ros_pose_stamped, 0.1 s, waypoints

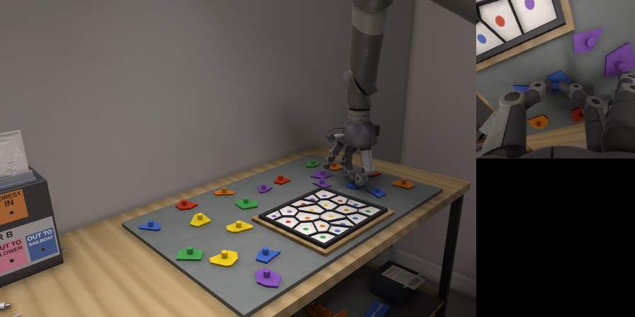R 535 -278 41, 0 0 -100, 81 -59 0, 10, tips 0 -18 176, 30 116 164, 0 15 178, -30 119 162. Base. Camera 136 787 487, 58 -75 -32, -80 -60 -4
pose: {position: {x: 0.5345, y: -0.2783, z: 0.0409}, orientation: {x: 0.891, y: 0.454, z: -0.001, w: 0.002}}
gripper: {position: 0.0096}
thumb: {thumb_x: 0.0000, thumb_y: -0.0179, thumb_z: 0.1758}
index: {index_x: 0.0303, index_y: 0.1164, index_z: 0.1640}
middle: {middle_x: 0.0000, middle_y: 0.0150, middle_z: 0.1776}
ring: {ring_x: -0.0303, ring_y: 0.1186, ring_z: 0.1621}
base: {forward: 0.0000, left: 0.0000, turn_left: 0.000}

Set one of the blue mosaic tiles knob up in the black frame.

pose: {position: {x: 0.5345, y: -0.2783, z: 0.0409}, orientation: {x: 0.892, y: 0.452, z: 0.003, w: 0.000}}
gripper: {position: 0.0000}
thumb: {thumb_x: 0.0000, thumb_y: -0.0152, thumb_z: 0.1750}
index: {index_x: 0.0303, index_y: 0.1135, index_z: 0.1659}
middle: {middle_x: 0.0000, middle_y: 0.0105, middle_z: 0.1761}
ring: {ring_x: -0.0303, ring_y: 0.1128, ring_z: 0.1665}
base: {forward: 0.0002, left: 0.0000, turn_left: 0.001}
